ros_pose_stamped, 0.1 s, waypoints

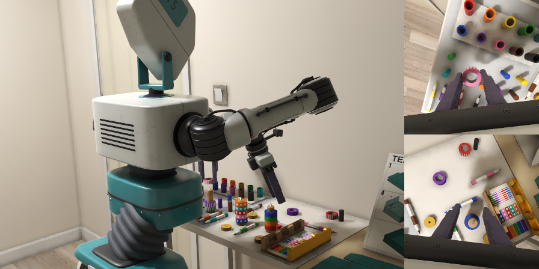R 441 -128 116, 30 -20 -93, -54 -84 0, 52. L 487 256 86, 1 0 -100, 47 -88 0, 41. Base. Camera -676 -1018 618, 65 73 -20, 74 -67 -4
right_pose: {position: {x: 0.4405, y: -0.1282, z: 0.1156}, orientation: {x: 0.943, y: -0.278, z: 0.176, w: 0.052}}
right_gripper: {position: 0.0523}
left_pose: {position: {x: 0.4874, y: 0.2555, z: 0.0864}, orientation: {x: -0.971, y: -0.240, z: -0.006, w: 0.000}}
left_gripper: {position: 0.0412}
base: {forward: 0.0000, left: 0.0000, turn_left: 0.000}

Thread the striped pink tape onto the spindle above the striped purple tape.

right_pose: {position: {x: 0.4833, y: -0.1494, z: 0.1160}, orientation: {x: 0.929, y: -0.310, z: 0.190, w: 0.064}}
left_pose: {position: {x: 0.4640, y: 0.2290, z: 0.1240}, orientation: {x: -0.951, y: -0.308, z: -0.001, w: 0.002}}
left_gripper: {position: 0.0373}
